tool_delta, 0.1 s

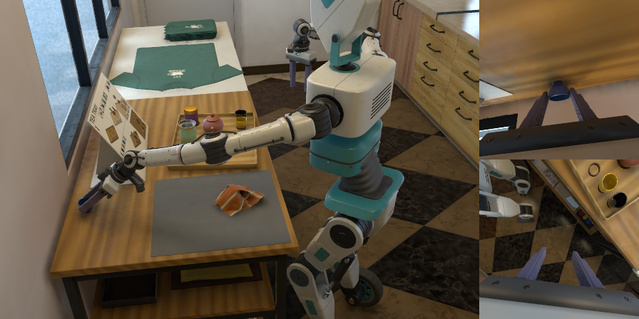R 234 883 1983, 0 100 0, -71 0 70, 67. L -565 1017 1356, -76 65 0, 0 0 -100, 55. Base. Camera 1872, -2 53 85, 100 3 0

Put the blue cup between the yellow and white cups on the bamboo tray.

R500500500 L501500501500500500492 B500500500
